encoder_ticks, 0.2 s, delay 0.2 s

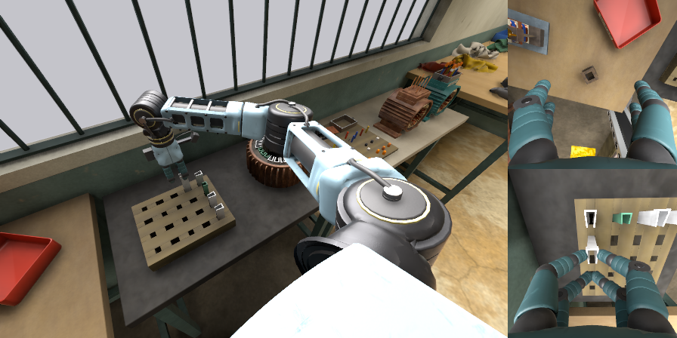R joints 75 39 -74 78 -103 94 54, 556 -227 121, 0 0 -100, -96 29 0, 10, tips 18 -13 130, 19 13 130, -19 5 131, -19 -6 131. L joints 119 52 -108 87 -73 97 -57, 511 295 287, 0 0 -100, 0 -100 0, 112, tips 19 66 131, 19 -66 131, -19 -66 131, -19 66 131. Torso joints 652. Base. Head -49 46. Camera 107 -60 593, 45 -52 -72, -75 -66 0
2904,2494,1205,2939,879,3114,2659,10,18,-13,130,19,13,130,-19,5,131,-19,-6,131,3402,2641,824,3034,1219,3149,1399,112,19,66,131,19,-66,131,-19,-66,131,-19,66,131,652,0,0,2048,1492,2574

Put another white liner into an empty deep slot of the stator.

2991,2516,1250,2960,929,3228,2700,0,18,-5,127,19,1,125,-19,-9,123,-19,8,124,3402,2640,824,3034,1219,3149,1399,112,19,66,131,19,-66,131,-19,-66,131,-19,66,131,652,0,0,2048,1494,2574
